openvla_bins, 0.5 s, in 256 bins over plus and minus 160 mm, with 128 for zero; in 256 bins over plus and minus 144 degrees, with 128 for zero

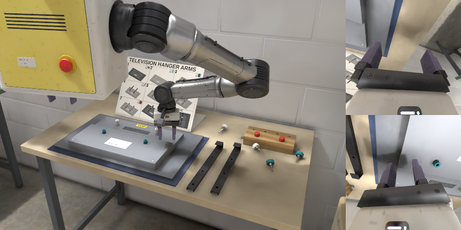R -22 79 1244, 1 94 35, -100 1 1, 41. L -486 -69 1422, 1 89 45, -97 -9 22, 94. Base. Camera 1531, -1 -89 -45

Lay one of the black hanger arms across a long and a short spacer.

214 145 99 132 143 135 111 128 128 128 128 128 128 255 128 128 128
